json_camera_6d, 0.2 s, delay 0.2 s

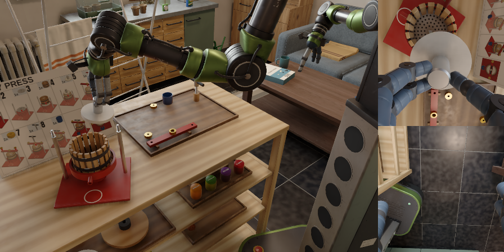R 559 -290 1434, -3 80 60, 71 -40 58, 126, tips 0 -75 146, 12 74 147, -12 74 147. L -268 -82 899, -17 81 56, -57 -55 61, 18, tips 0 17 145, 12 -19 146, -12 -18 146. Base. Camera 718, 0 -83 -56
{"right": {"position": [0.559, -0.290, 1.434], "rotation": [-0.703, -0.443, 0.557, 0.711, -0.405, 0.575], "gripper": 0.126, "thumb": [0.000, -0.075, 0.146], "index": [0.012, 0.074, 0.147], "middle": [-0.012, 0.074, 0.147]}, "left": {"position": [-0.268, -0.082, 0.899], "rotation": [-0.806, 0.216, -0.551, -0.567, -0.548, 0.615], "gripper": 0.018, "thumb": [0.000, 0.017, 0.145], "index": [0.012, -0.019, 0.146], "middle": [-0.012, -0.018, 0.146]}, "base": [0.000, 0.000, 0.000]}

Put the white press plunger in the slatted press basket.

{"right": {"position": [0.559, -0.290, 1.434], "rotation": [-0.703, -0.444, 0.557, 0.711, -0.405, 0.575], "gripper": 0.126, "thumb": [0.000, -0.075, 0.146], "index": [0.012, 0.074, 0.147], "middle": [-0.012, 0.074, 0.147]}, "left": {"position": [-0.311, -0.017, 0.894], "rotation": [-0.757, 0.369, -0.540, -0.654, -0.401, 0.642], "gripper": 0.004, "thumb": [0.000, 0.003, 0.139], "index": [0.012, -0.008, 0.143], "middle": [-0.012, -0.005, 0.141]}, "base": [0.000, 0.000, 0.000]}
